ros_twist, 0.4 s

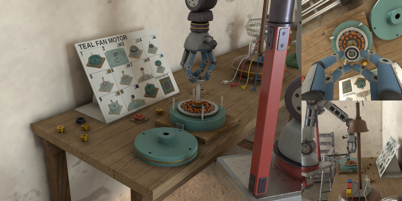R 672 180 175, 1 1 -100, -20 98 0, 38, tips 18 -26 147, 18 28 147, -18 8 141, -18 -8 141. Base. Camera -348 608 530, 90 -23 -38, -26 -97 0

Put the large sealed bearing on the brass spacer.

twist: {linear: {x: 0.000, y: 0.000, z: 0.033}, angular: {x: 0.00, y: 0.00, z: 0.00}}
gripper: {position: 0.052}
thumb: {thumb_x: 0.001, thumb_y: -0.013, thumb_z: -0.001}
index: {index_x: 0.000, index_y: 0.014, index_z: 0.000}
middle: {middle_x: 0.000, middle_y: 0.051, middle_z: 0.012}
ring: {ring_x: 0.000, ring_y: -0.051, ring_z: 0.012}
cmd_vel: {linear: {x: 0.000, y: 0.000}, angular: {z: 0.000}}
